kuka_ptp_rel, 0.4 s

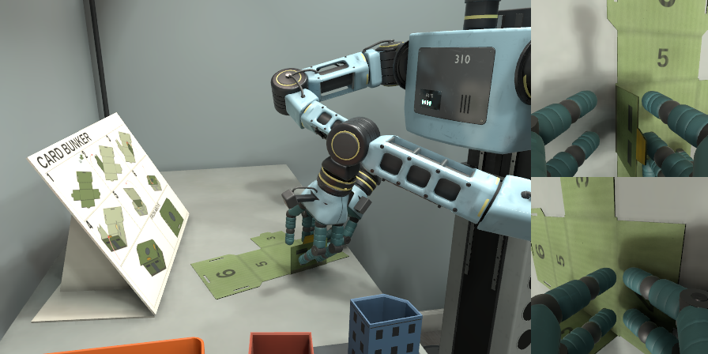R joints 80 19 -118 124 -159 88 116, 404 -22 821, 69 5 -72, -72 -5 -69, 4, tips 19 -10 131, 19 10 131, -19 11 131, -19 -11 131. L joints 42 32 -50 107 -125 86 -29, 479 62 859, 20 -33 -92, 7 -93 35, 33, tips 19 24 131, 19 -25 131, -19 -24 131, -19 25 131. Torso joints 666. Base. Camera 804 670 1204, -36 -88 -29, -92 39 -2

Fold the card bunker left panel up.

R: PTP_REL {A1 3.42, A2 2.08, A3 0.97, A4 2.61, A5 2.80, A6 -1.44, A7 -4.09}
R: GRIP(31.9)
R: SET_thumb({thumb_x 0.0, thumb_y -17.7, thumb_z 0.8})
R: SET_index({index_x 0.0, index_y 14.2, index_z -1.0})
R: SET_middle({middle_x 0.0, middle_y 14.8, middle_z -1.9})
R: SET_ring({ring_x 0.0, ring_y -17.0, ring_z -0.1})
L: PTP_REL {A1 0.25, A2 -0.37, A3 1.28, A4 5.31, A5 -1.72, A6 2.61, A7 9.11}
L: GRIP(14.2)
L: SET_thumb({thumb_x 0.0, thumb_y -12.4, thumb_z 0.0})
L: SET_index({index_x 0.0, index_y 12.4, index_z 0.0})
L: SET_middle({middle_x 0.0, middle_y 12.6, middle_z 0.2})
L: SET_ring({ring_x 0.0, ring_y -12.4, ring_z 0.0})
